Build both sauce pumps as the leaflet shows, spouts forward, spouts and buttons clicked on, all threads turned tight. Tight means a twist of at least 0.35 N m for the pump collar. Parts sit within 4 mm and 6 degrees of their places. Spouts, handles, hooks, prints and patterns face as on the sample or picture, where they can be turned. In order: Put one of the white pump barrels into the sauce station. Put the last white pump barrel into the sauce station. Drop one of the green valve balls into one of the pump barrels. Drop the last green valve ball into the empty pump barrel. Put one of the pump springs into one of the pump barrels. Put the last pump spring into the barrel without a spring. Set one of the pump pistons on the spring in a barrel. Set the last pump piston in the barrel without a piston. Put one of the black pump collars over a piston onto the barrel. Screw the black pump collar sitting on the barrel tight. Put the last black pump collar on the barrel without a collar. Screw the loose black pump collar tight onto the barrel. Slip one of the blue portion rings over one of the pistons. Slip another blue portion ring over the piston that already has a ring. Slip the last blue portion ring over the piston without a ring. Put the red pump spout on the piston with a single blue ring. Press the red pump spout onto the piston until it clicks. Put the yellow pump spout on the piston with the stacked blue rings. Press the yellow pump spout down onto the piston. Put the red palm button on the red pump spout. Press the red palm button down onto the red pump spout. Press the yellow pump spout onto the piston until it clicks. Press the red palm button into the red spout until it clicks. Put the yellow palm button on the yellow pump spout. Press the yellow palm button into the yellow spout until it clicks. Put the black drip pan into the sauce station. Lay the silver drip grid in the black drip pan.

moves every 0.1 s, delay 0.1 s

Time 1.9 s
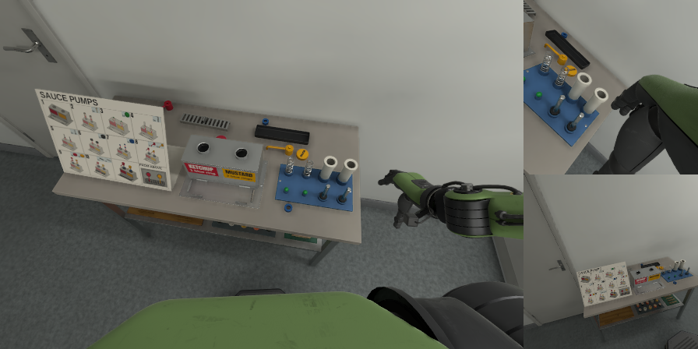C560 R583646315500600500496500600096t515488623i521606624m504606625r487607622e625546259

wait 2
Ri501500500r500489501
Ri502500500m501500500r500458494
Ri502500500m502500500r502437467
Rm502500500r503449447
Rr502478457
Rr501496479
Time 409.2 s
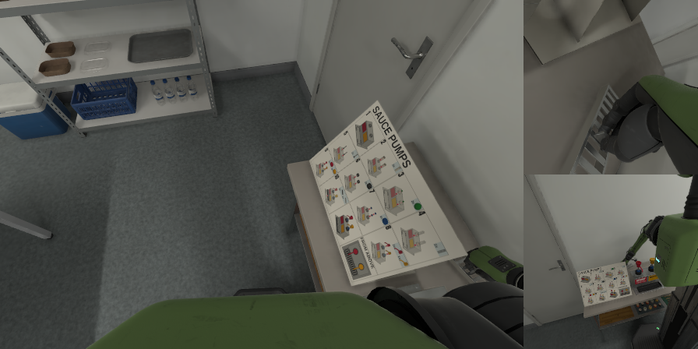C560 R648681279541591497463519591000t515542623i524554625m506555625r490543556e623570225

R493497495494498498500
hold
hold
hold
hold
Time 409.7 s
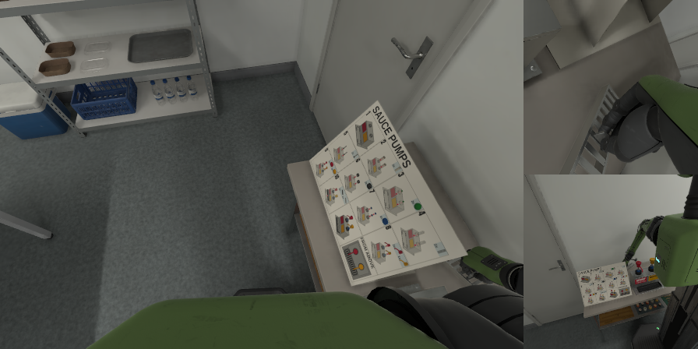C560 R645680277545589490461529588000t515542623i524554625m506555625r490543556e625564229

B497500500
B491500500
B481500500
B470500499
B460500499
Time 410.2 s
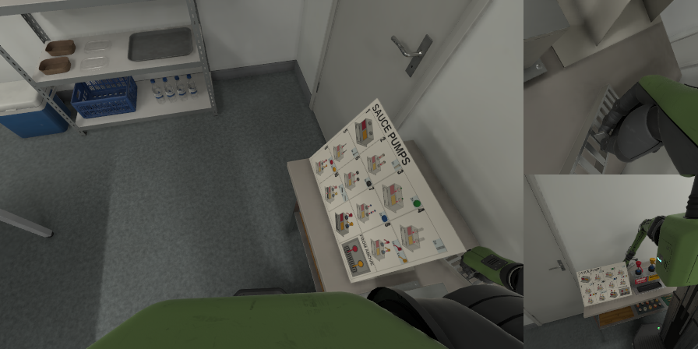C560 R645680277545589490461529587000t515542623i524554625m506555625r490543556e625564228

B453500499
B446500499
B440500499
B436500499
B434500498
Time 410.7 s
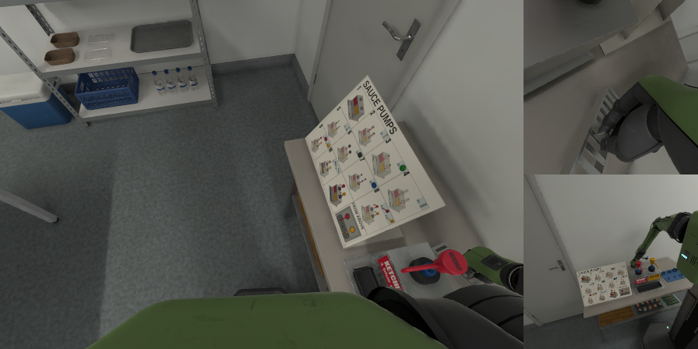C560 R645680277545589490461529588000t515542623i524554625m506555625r490543556e625564229

B433500498
B433500499
B436500499
B440500499
B446500499
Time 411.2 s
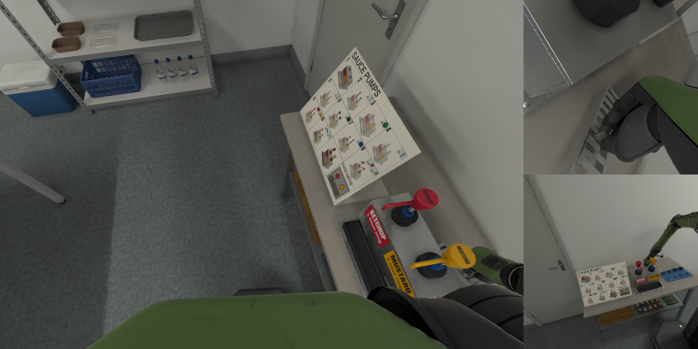C560 R645680277545589490461529588000t515542623i524554625m506555625r490543556e625564230

B453500499
B461500499
Rt505537477i495478488 B469500499
B479500499
B490500500
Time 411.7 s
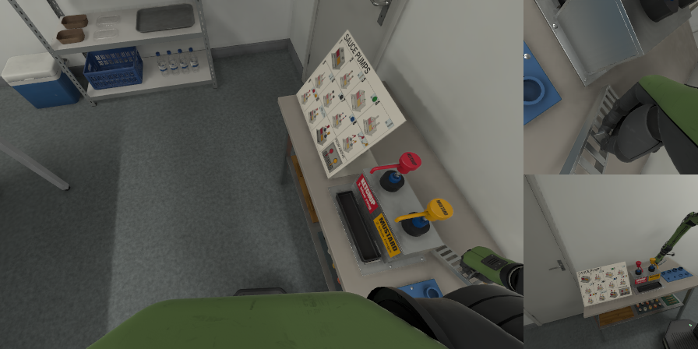C560 R645679278545589490461529588000t515542623i523554625m506554625r490543556e625564229

hold
hold
hold
hold
hold
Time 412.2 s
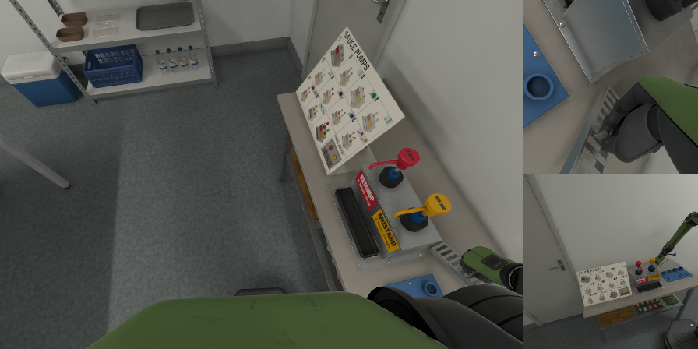C560 R645680277545589490461529588000t515542623i523554625m506555625r490543556e625564229

hold
hold
R498500501
R492501498500503498500
R484502495499506496500
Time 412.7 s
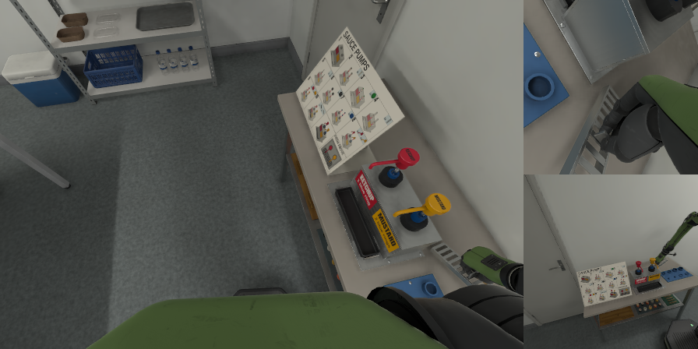C560 R644680277545589490462529588000t515542623i523554625m506555625r490543556e625565228

R476502492498509494500
R469500489497512494500
R460498486497511496500
R454497484497507499500
R451497484497502502500t505537478
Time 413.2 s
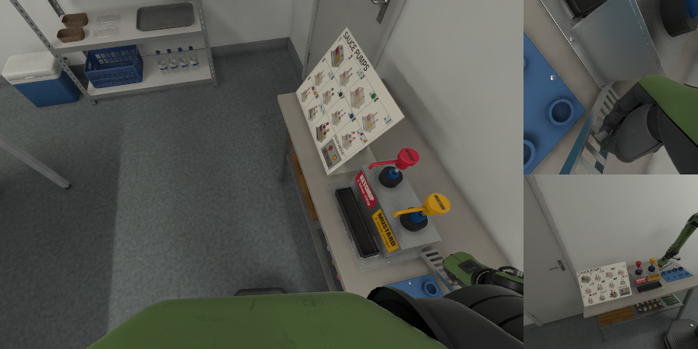C560 R630680272550584479480535592000t515542623i523554625m506555625r490543556e623568223

R451496485498499505500
R451495488499497506500
R450494493500495507500
R450493501503494507500
R452492509506494507500
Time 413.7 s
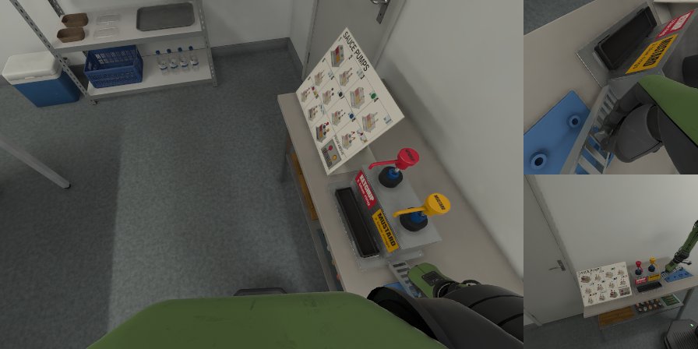C560 R600678265542588480473533590000t515542623i523554625m506554625r490543556e616577208

R459494521509496506500
R467497533512497504500
R477501542512499502500
R484504547512501501500
R488506549511503501500
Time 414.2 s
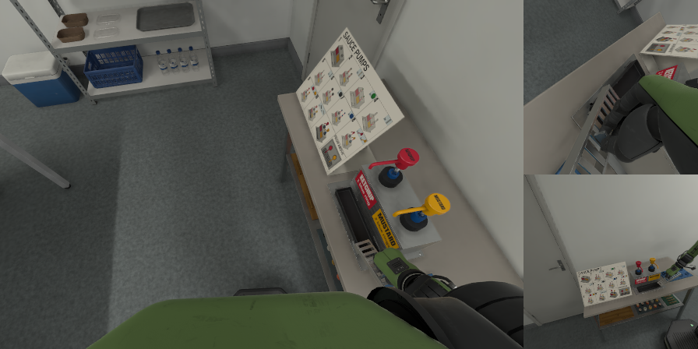C560 R582677282537593500467514593000t515542623i523554625m506554625r490543556e599598200

R489507549510503501500
R489507549509503502500
R489507549509503502500
R490507546507503502500
R492507541506503502500
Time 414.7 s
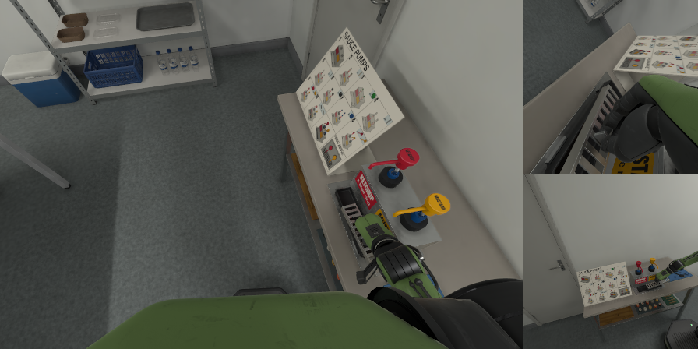C560 R576681309535593514472496596000t515542623i523554625m506554625r490543556e580619212

R497508531504502502500t504536478
R501507519503502501500
R502504508
R501501502
R500499500
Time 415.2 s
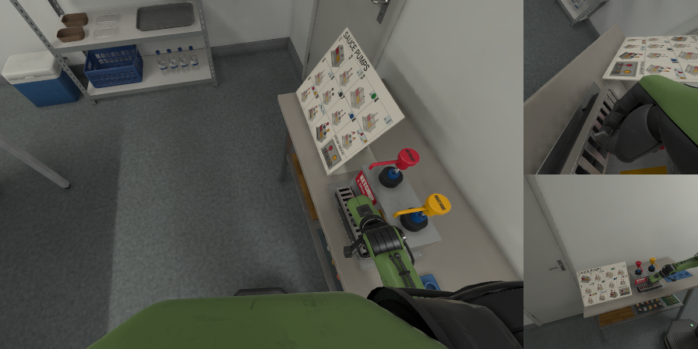C560 R575685321533593518476490596000t514542623i523554625m506554625r490543556e575624219

hold
R501500500
R506503501
R510505502501500499500
R508508502
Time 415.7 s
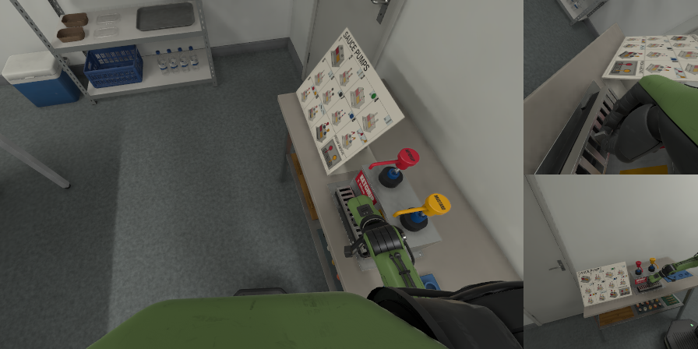C560 R576686321534592518476490597000t514541623i523554625m506554625r490543556e576623220

R504510501
R501511501
R500511500
R499507500
hold
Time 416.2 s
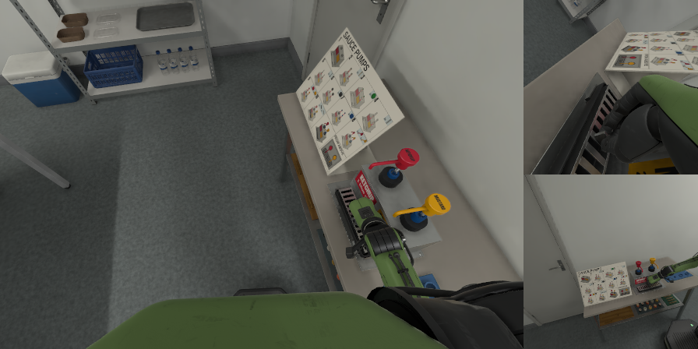C560 R579692322534592519476490596000t514541623i523554625m506554625r490543556e575624221

hold
hold
Rt501520492i498488495m499490495
Rt500501500i500499500m500499500
Rt500499500i500502500m500501500
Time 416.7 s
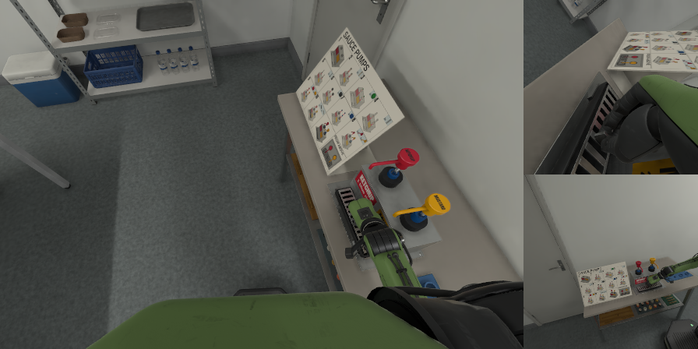C560 R579692322534592519475490596000t514540624i523554625m505555625r490543556e575624222

Rt500498500i500503500m501503500
Rt500499499
hold
hold
hold
Rt500498501r500498504
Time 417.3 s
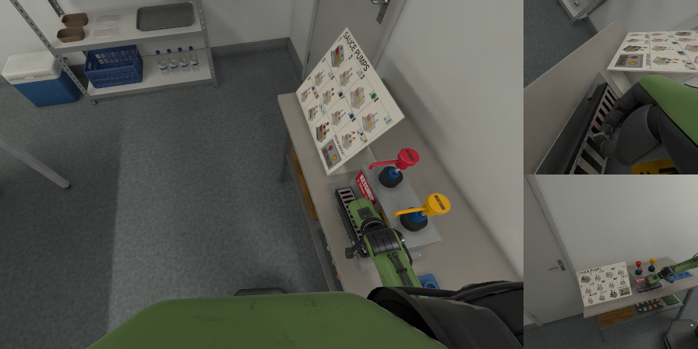C560 R579692322534592519475489596004t514538623i523557625m506558625r490543556e575624222

Ri500501500m500501500r500497506
Rt501498501r500497507
Rt501498500i501501500r500499506
R500495500500501500500
R500485500r500501503
